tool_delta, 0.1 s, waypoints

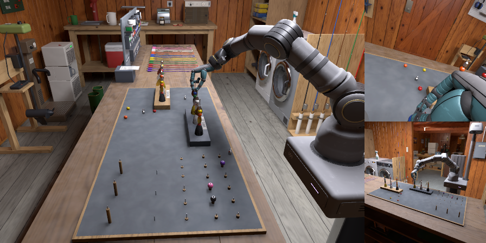R 56 383 1031, -23 92 -32, -90 -8 43, 0, tips 13 30 104, 13 48 105, 6 37 59. Base. Camera 535, 0 46 89, 100 0 0

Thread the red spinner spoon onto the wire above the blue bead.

R499499502500501500502t500498500i500501500m500500500 B500501500
